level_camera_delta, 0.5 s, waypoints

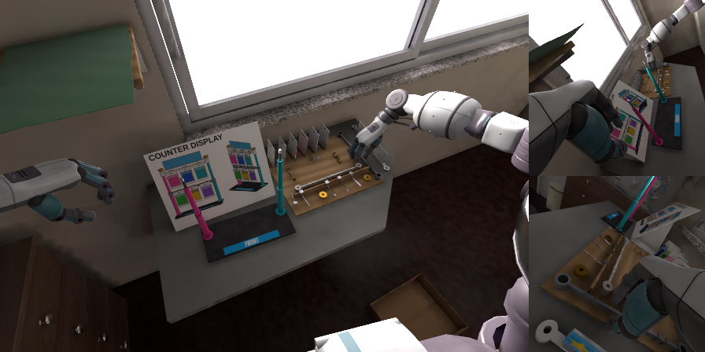R 372 833 783, -6 100 -1, -93 -6 -38, 22, tips 22 37 153, 30 79 155, 5 80 154. L -375 446 306, 11 98 18, -54 21 -82, 24, tips 21 -35 153, 30 -80 155, 6 -80 155. Base. Camera 865, -4 77 64, 100 5 0

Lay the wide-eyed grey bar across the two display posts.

R500500500500500500482t499509500i500489500m500491500 L500500500500500500501t500500500i500500500m500500500 B500500500
